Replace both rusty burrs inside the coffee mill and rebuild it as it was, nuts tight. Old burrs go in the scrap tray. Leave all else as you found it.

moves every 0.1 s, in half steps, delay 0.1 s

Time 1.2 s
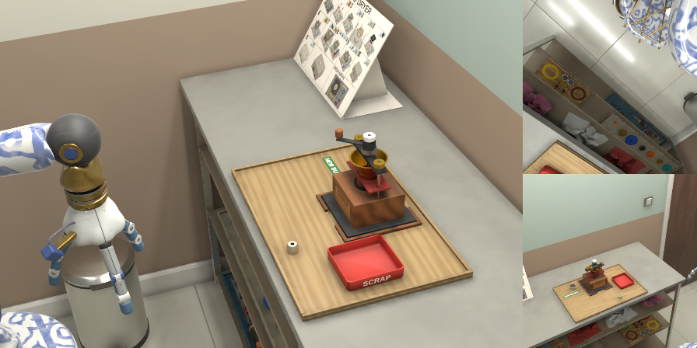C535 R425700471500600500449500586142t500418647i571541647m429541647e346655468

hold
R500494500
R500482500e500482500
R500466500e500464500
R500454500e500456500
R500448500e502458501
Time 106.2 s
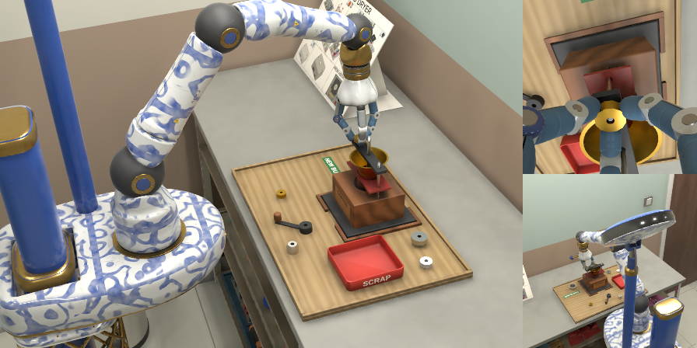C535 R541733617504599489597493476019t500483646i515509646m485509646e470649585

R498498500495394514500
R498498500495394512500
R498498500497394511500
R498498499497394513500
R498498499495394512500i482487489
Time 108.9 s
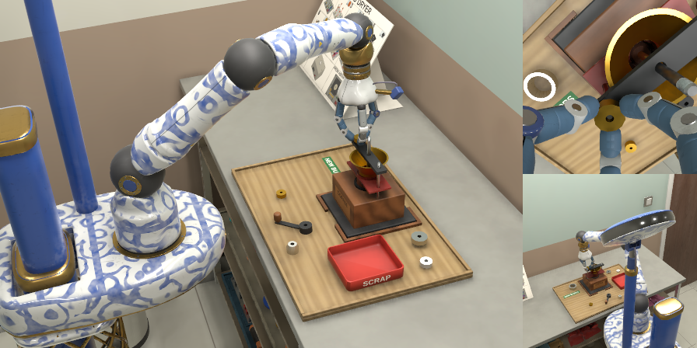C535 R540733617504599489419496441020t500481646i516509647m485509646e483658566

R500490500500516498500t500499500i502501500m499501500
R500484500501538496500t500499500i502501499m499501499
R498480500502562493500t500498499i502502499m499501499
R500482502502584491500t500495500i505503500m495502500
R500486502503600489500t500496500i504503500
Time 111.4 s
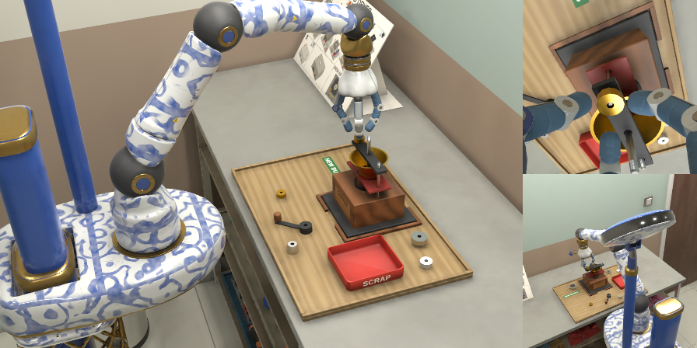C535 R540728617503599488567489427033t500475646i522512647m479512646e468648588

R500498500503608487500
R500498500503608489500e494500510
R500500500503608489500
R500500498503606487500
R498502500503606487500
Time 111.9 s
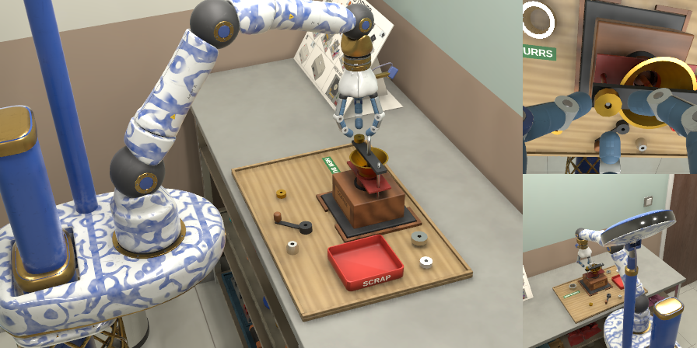C535 R540728617503599488471490405033t500475646i522512647m479512646e466648592

R498504500503604489500
R500510500502584491500
R500512500502558493500
R500512498500548494500e493504520
R500514498501546496500e481514556
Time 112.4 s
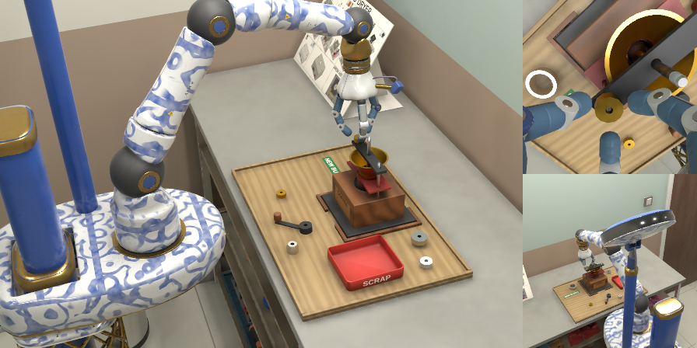C535 R540731617503599488415497448033t500475646i522512647m479512646e464649597

R500514500501542496500e473524581
R501510504500534494500e475530579
R502504500499520496500e485520547
hold
hold
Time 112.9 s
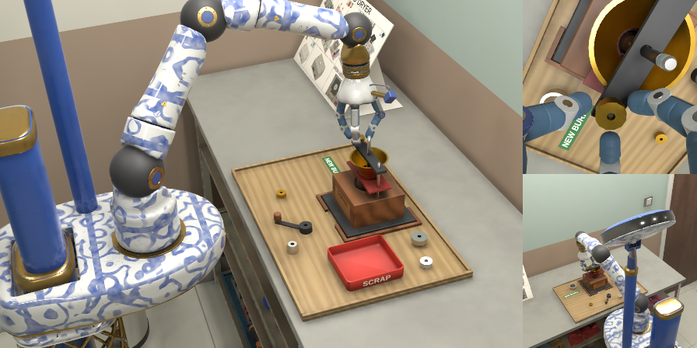C535 R540733617503599488404500472033t500475646i522512647m479512646e460654611

R500500498500500500500
Rt500502501i497499500m501499501
Rt500504501i495498500m503498501
Rm504498500
Rt500506500i495497500m505497500
Rt500506500i495497500m505497500
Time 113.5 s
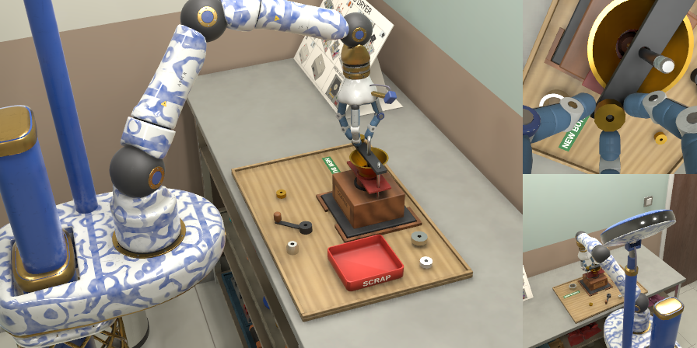C535 R540733617503599488404500472025t500479647i517510647m482510647e460654611

Rt500506500i495497500m505497500
Rt500500499i500500499m505497499
Rt500505497i494496497m505497497
Rt500510495i489493494m510494494
hold
R500500500500498500500
R500498500500484502500
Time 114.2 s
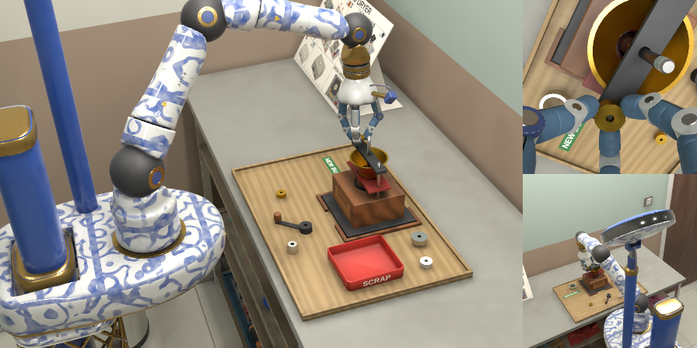C535 R540733617503599488404500472020t500482647i516509647m485508646e460654611

R500498500499464504500
R500500498498436507500
R500500500496412509500
R500500500497398511500i489492494m511495495
R498498500497390513500t500510496i488491494m512494494
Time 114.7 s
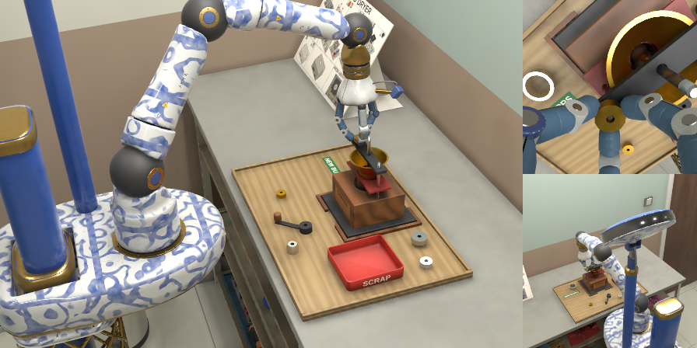C535 R540733617504599488434493425019t500482647i515510647m485508647e461652607

R498498500497388513500t500511495i487490492m514493493
R500500500497388513500i486490492m514492492
R500500500497388513500t500511495
R500500500495390512500
R498500500495390512500i486489492m515492492
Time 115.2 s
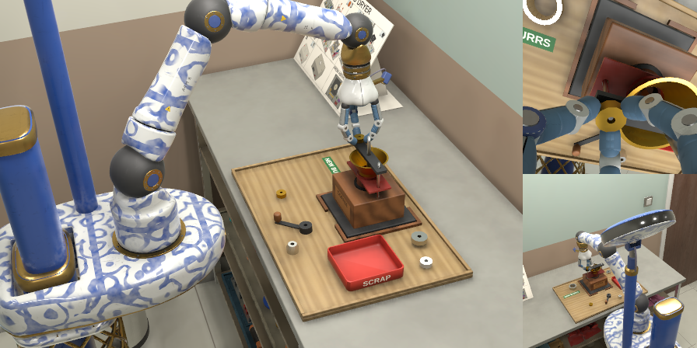C535 R540733617503599489534488407019t500483646i515510647m485509647e463650601

R500498500497390513500
R500498500497388513500
R500500500495388514500
R498500500495390514500
R498500500497390513500i488489493m516492491
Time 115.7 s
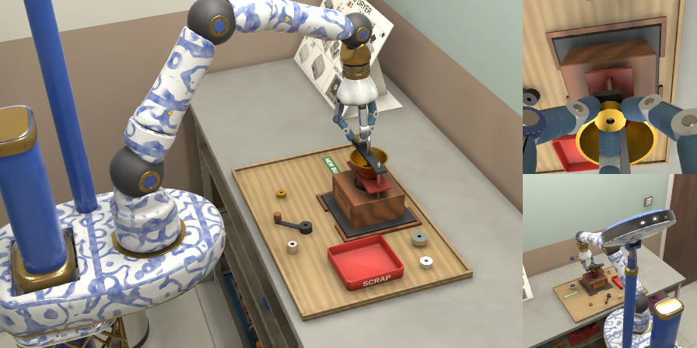C535 R540733617504599488599495485019t500483646i514510646m484509647e466649595

R500500500497388513500
R500500500495388514500
R498500500495388512500
R498500500497388511500
R498500500497388513500
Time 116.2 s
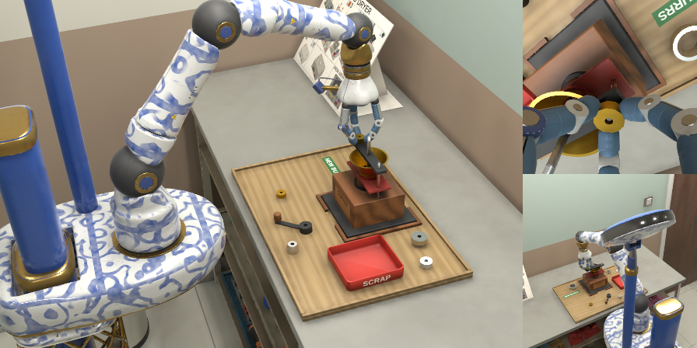C535 R540733617504599488561507579019t500482647i514509646m484508647e468649590

R500500500495388514500i490490494m517494491
R500500500495388512500
R498500500497388511500
R498500500497388513500
R498500500495390514500
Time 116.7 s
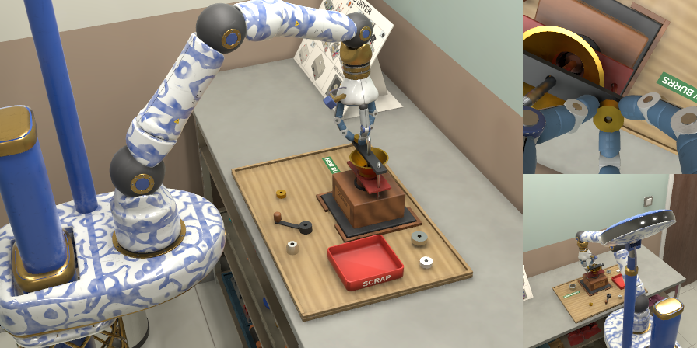C535 R540733617504599489459512591019t500482647i515508646m486508646e471649585

R498500500495388512500i488492494m514494493
R498498499497388511500
R500498498497388513500
R500500500497390511500
R500500500497394511500t500513494i486492492
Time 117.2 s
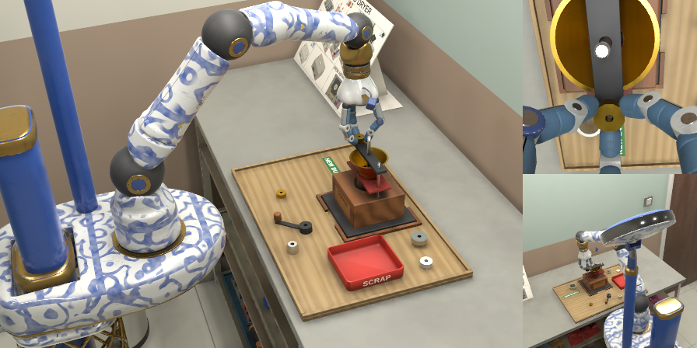C535 R540733617503599488400504508019t500482647i516508647m486509646e474651580

R500500498497402511500
R500500500498426509500i485491492m512492494
R498500500499452504500e513508478
R500500500500476502500t500510496i488492494m510493495
Rt500509496i489493494m509494495
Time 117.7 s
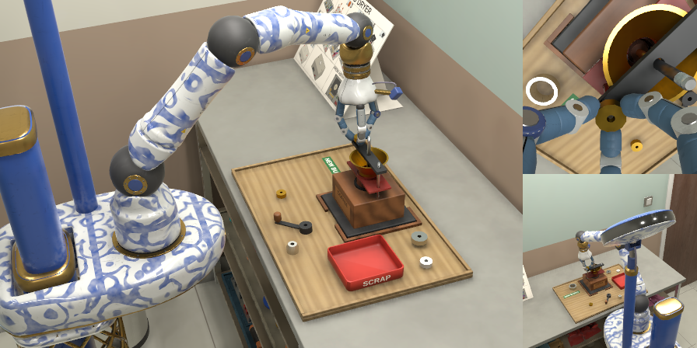C535 R540733617504599489419496442019t500482647i516509647m486509646e477652575

Rt500510496i487492493m511493494
Rt500508497i489493495m509494496
Rt500506498i492495496m507496497
R500498500t500502499i497498499m502499499
Rt500499500i501500500m499500500
R500496500500504500500i501500500m499500500
R500492500500514498500t500498500i502501500m499501500
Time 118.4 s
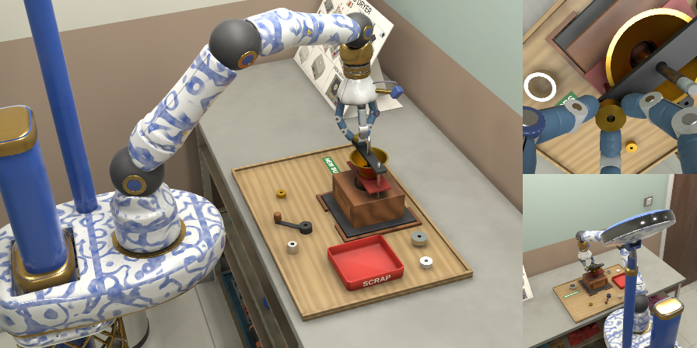C535 R540733617504599489419496441022t500481647i517510648m485510647e477652575

R500484500501538496500t500498499i502501499m498501499
R500478498502564493500t500494499i505503499m495503499
R500480498502586491500t500495500i504502500
R500486500501600489500i502502500m496502501
R499492502503606489500
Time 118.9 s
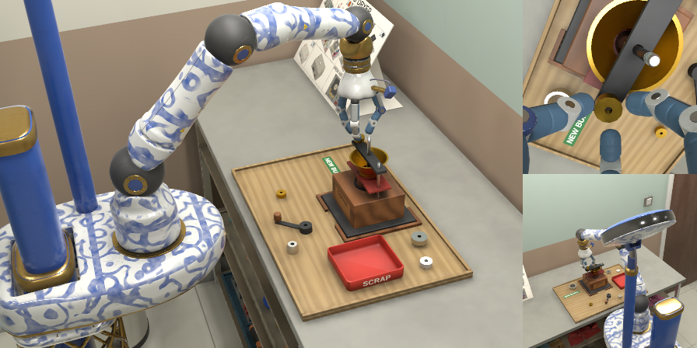C535 R540729617504599489400503493033t500475646i522512647m480512646e474650578

R500498500503608489500
R500500500503608489500
R500500500503608489500
R500498500503608489500
R500500500503608489500
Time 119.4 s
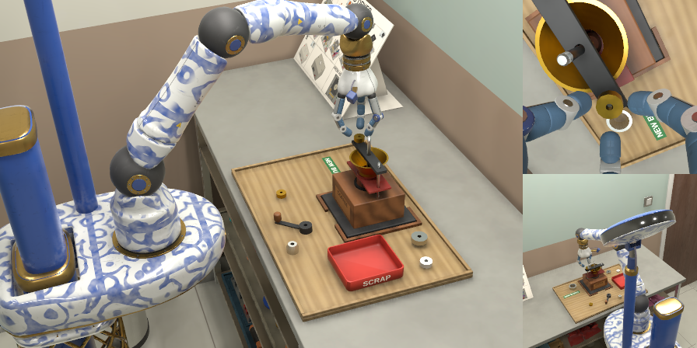C535 R540728617503599489443511582034t500475647i521513647m479513647e471649583

R500500500503608489500
R500500500501608489500
R500498500503608489500
R500500500503606487500
R500500498503608487500
